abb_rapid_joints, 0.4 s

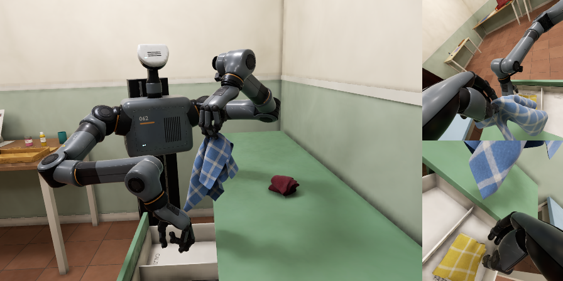R joints 52 46 -50 99 75 -73 -15, 584 -84 850, -6 -19 -98, 35 92 -20, 32, tips 17 23 123, 26 71 124, 6 71 125, -13 40 67. L joints 74 57 -33 106 99 -85 0, 547 70 1147, 0 0 -100, -41 91 0, 0, tips 18 -45 122, 25 -65 123, 6 -54 125, -14 -43 57. Torso joints 588. Base. Camera 1271 -226 1338, -90 35 -26, 37 93 -4
T_ROB_R: MoveAbsJ [52.2,45.6,-49.8,98.8,74.7,-72.7,-14.9], vmax, fine, tool0;
T_ROB_R: g_MoveTo 31.7;
T_ROB_R: Set_thumb [16.6,22.7,123.5];
T_ROB_R: Set_index [25.7,70.7,124.4];
T_ROB_R: Set_middle [5.6,71.0,124.5];
T_ROB_R: Set_ring [-13.1,40.5,66.8];
T_ROB_L: MoveAbsJ [73.6,57.0,-33.1,106.1,99.3,-85.3,0.0], vmax, fine, tool0;
T_ROB_L: g_MoveTo 0.0;
T_ROB_L: Set_thumb [18.3,-44.6,122.5];
T_ROB_L: Set_index [25.2,-64.7,123.4];
T_ROB_L: Set_middle [5.6,-53.9,125.4];
T_ROB_L: Set_ring [-13.5,-42.6,56.5];
Set_torso [588.4];
Set_base [0.0,0.0,0.0];

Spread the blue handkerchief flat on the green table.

T_ROB_R: MoveAbsJ [51.2,56.1,-39.4,107.2,84.9,-78.1,-16.2], vmax, fine, tool0;
T_ROB_R: g_MoveTo 31.5;
T_ROB_R: Set_thumb [16.7,22.4,123.5];
T_ROB_R: Set_index [25.4,70.8,124.4];
T_ROB_R: Set_middle [5.6,71.1,124.5];
T_ROB_R: Set_ring [-13.2,40.4,66.9];
T_ROB_L: MoveAbsJ [73.6,57.0,-33.2,106.1,99.3,-85.3,0.0], vmax, fine, tool0;
T_ROB_L: Set_thumb [18.0,-53.3,119.1];
T_ROB_L: Set_index [24.8,-65.3,123.6];
T_ROB_L: Set_middle [5.6,-45.2,121.2];
T_ROB_L: Set_ring [-13.3,-41.9,57.2];
